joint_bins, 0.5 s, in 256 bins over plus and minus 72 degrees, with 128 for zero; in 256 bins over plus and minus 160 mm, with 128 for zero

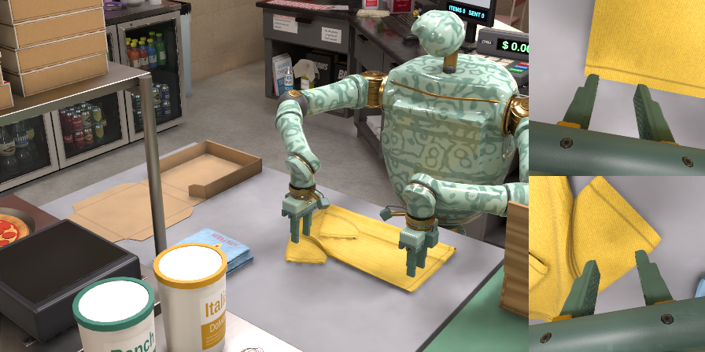R joints 102 25 -105 71 125 -94 -12, 593 -176 911, 0 -2 -100, 100 -9 0, 39. L joints 81 24 -70 81 114 -123 0, 557 140 906, -1 2 -100, -100 8 1, 39. Torso joints 289. Base. Camera 1872 635 1810, -73 -53 -43, -58 81 -1

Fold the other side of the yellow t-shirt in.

124 121 131 113 128 128 120 90 127 124 130 118 123 131 120 89 128 128 128 128
